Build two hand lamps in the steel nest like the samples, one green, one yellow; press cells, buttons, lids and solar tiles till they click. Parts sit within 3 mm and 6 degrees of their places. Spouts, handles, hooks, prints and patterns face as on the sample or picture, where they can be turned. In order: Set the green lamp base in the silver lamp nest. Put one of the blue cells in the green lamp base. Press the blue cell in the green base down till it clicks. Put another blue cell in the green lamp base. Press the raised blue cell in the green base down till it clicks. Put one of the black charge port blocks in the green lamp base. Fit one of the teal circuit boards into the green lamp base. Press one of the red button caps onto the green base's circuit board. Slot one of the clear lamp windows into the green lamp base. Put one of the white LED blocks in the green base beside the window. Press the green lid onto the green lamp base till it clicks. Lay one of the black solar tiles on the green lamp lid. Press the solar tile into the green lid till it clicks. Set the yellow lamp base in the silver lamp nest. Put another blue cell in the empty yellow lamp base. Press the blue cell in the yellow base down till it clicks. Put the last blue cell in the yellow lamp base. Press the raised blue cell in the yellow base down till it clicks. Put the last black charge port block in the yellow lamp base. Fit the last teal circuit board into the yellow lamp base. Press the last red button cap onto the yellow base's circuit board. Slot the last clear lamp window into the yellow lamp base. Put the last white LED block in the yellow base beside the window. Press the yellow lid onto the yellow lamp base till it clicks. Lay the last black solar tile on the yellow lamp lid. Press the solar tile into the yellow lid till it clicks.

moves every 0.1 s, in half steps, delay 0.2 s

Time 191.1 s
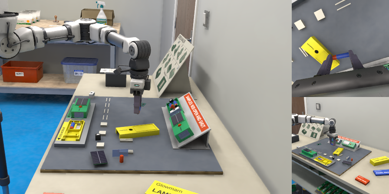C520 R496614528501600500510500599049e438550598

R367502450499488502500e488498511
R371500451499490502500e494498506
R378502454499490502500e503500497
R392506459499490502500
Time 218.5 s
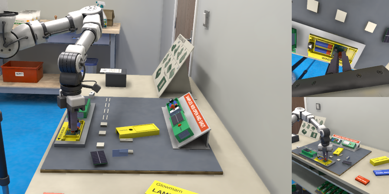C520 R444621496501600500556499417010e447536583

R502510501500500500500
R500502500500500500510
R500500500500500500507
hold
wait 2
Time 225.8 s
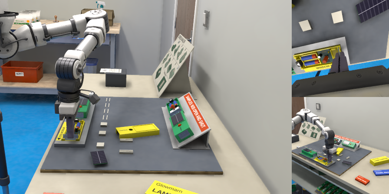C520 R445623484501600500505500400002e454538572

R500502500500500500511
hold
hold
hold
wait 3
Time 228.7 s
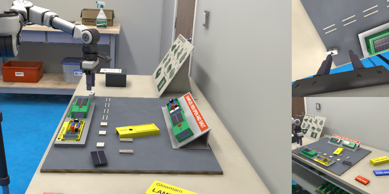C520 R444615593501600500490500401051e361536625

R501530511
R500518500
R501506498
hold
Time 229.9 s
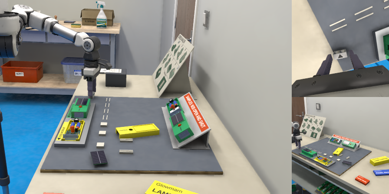C520 R445625601501600501489501401051e359542626

R499500502500500500485
hold
R500500500
hold
hold
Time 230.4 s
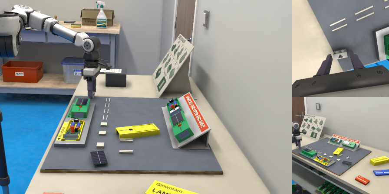C520 R444625601501600501489501401047e359542626

hold
R500500500500500500496
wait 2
R499472496500506500500
R500444487500512500500
R500426458500524500500
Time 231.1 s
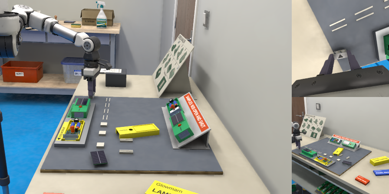C520 R444625601501600501489501401039e359542626

R501430424499536502500
R501452392499544502500
R499478373499546502500
R500496365500548500500
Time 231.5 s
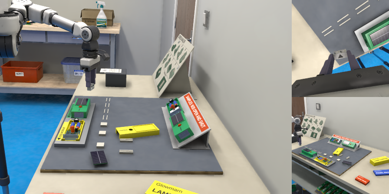C520 R445610590501600501470501405039e360534624

R500500365500548500500
R500502365497548501500
R500500365497548501500
R501500363498546499500
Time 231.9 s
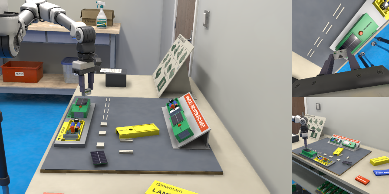C520 R444609562501600501439502421039e377532624

R503500363500546500500
R502500365500548500500
R502500365498548499500e644510420
R502500365498548499500
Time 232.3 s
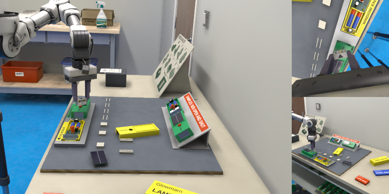C520 R444609533501600501416501446039e406531617

R502500365498546499500
R501502375498542499500
R500506390498538499500
R500516413498528499500
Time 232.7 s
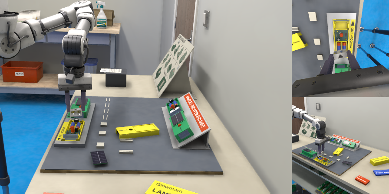C520 R444609505501600500403501477039e435532597

R501524435500518500500
R502530465500508500500
R501528490
R499518502
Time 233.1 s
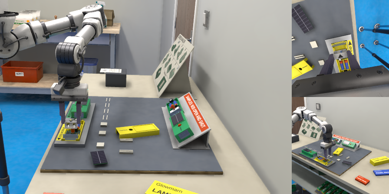C520 R444612490501600500400501494039e449534579

R499506502
hold
hold
hold
hold
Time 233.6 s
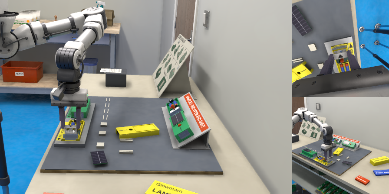C520 R444616488501600500400501495039e451536577

R500504500
R500510500
R500512500498502499500
R500510500
R500508500500500500500
R500510500
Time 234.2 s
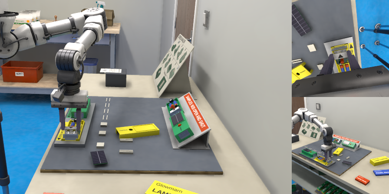C520 R444617488501600500400501495039e451537577

R500510500
R500510500
R500510500
R500510500
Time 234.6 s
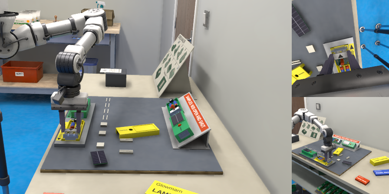C520 R444620488501600499400501495039e451538577

R500510500
R500508500
hold
R500502500
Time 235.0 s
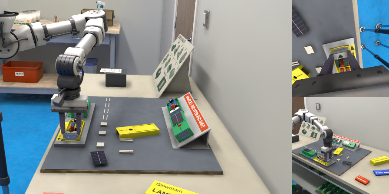C520 R444622488501600499400501495039e452539576

hold
hold
R500502500500500500510
R500502500500500500506
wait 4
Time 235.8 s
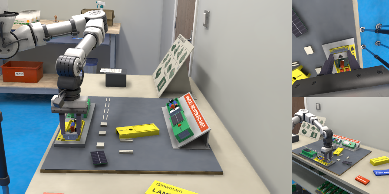C520 R444622488501600499400501495041e452539576

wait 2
R504474501
R513454505500506500500
R543454517500526500500
R572472529500548500524
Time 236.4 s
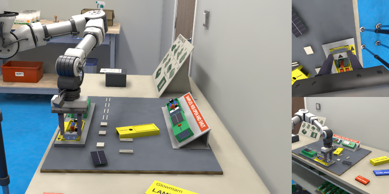C520 R444621488501600499400501495045e451539577

R593488536500562500500
R596496539500568500500
R596500539500570500500
R597500538500570500500
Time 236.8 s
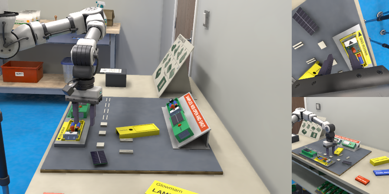C520 R457614493501600499403501524045e448537583

R597502538503570499500
R596502539501570498500
R591510538501568498500
R584518533501562498500
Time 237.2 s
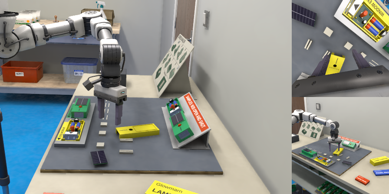C520 R478614501500600500426501567069e446541586

R562532523500546500500
R539540516500528500500
R519538506
R506528500501504498500
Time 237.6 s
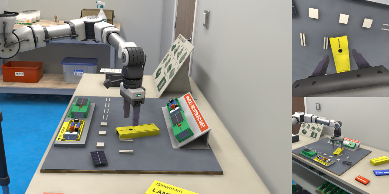C520 R494618508500600500460500592069e448546586

R501514498
R498506499
hold
hold
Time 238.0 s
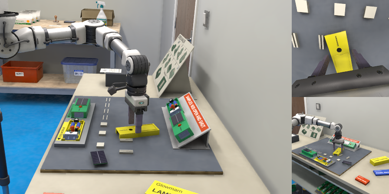C520 R497624509500600500466500594069e448550585

R500512500
R501522498
R501524498
R500516500
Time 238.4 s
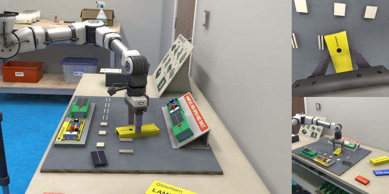C520 R497625509501600500466500594069e448550585

R499508502
hold
hold
R500500500500500500478
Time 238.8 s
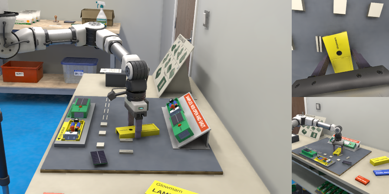C520 R497629509501600500466500594069e449552585

hold
hold
hold
hold
hold
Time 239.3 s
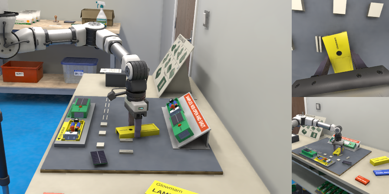C520 R497629509501600500466500594057e449552585

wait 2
R498474499500498500500
R494448498500490500500
R477426494500470500500
R455422491500450500500
